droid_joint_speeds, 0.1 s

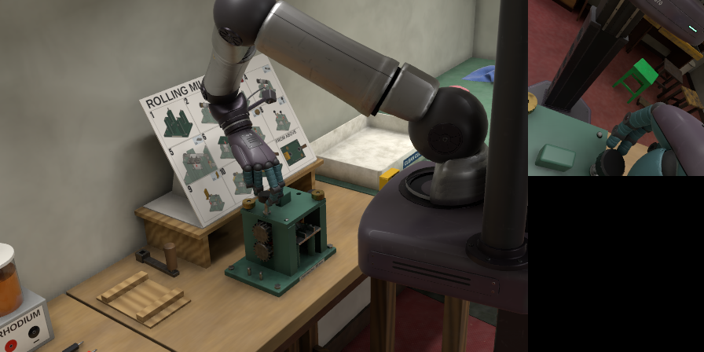R joints -13 61 -44 84 -144 -91 -16, 455 -101 186, -1 0 -100, -91 42 1, 39, tips 15 20 124, 24 74 126, 6 74 125, -10 40 66, -22 39 59. Torso joints 859. Camera -195 950 798, 48 -77 -42, -86 -50 -6

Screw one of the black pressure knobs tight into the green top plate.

[0.00, 0.00, 0.00, 0.00, 0.00, 0.00, 0.00, 0.66, -0.001, 0.041, 0.000, 0.000, -0.065, 0.002, 0.000, -0.053, 0.000, 0.000, 0.000, 0.000, 0.000, 0.000, 0.000, 0.000]
